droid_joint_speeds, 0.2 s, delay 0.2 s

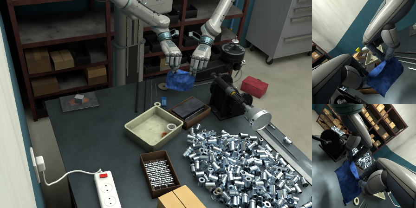R joints 121 40 41 134 7 88 -92, 489 -131 151, 26 -15 -96, 96 -7 27, 0, tips 18 42 121, 23 56 122, 7 50 124, -8 28 64, -17 31 56. L joints 104 31 56 102 50 11 -133, 550 -68 149, 16 -28 -95, -52 79 -32, 0, tips 16 -43 122, 23 -57 122, 6 -52 124, -8 -29 64, -17 -31 57. Torso joints 833. Camera 1434 -964 932, -62 49 -62, 58 81 6

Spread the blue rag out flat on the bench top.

[0.59, 0.95, -0.86, 0.18, -0.42, -0.58, -0.34, 1.00, 0.000, 0.000, 0.000, 0.000, 0.000, 0.000, 0.000, 0.000, 0.000, 0.000, 0.000, 0.000, 0.000, 0.000, 0.000, -0.45, -0.46, 0.44, -0.22, -0.83, 0.55, 0.40, 1.00, 0.000, 0.000, 0.000, 0.000, 0.000, 0.000, 0.000, 0.000, 0.000, 0.000, 0.000, 0.000, 0.000, 0.000, 0.000, 0.000]
